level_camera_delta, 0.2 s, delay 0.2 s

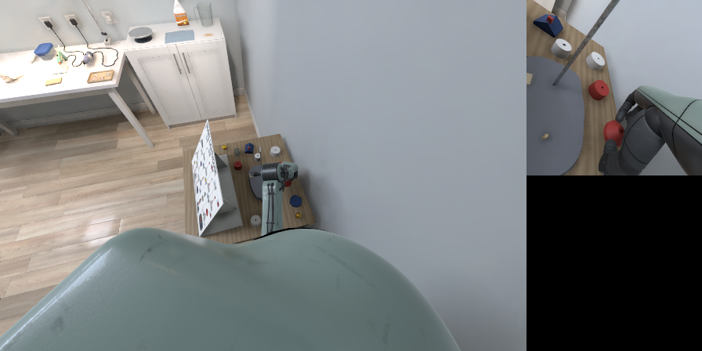R 113 800 463, 19 98 -11, 43 1 90, 24, tips 23 26 129, 23 85 130, 8 54 76, -14 52 67. Base. Head 35 58. Camera 1609, 0 85 53, 100 0 0

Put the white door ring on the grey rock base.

R511531517499503495491t500506498i501493498m500499501r500500500 B500500500 E500500
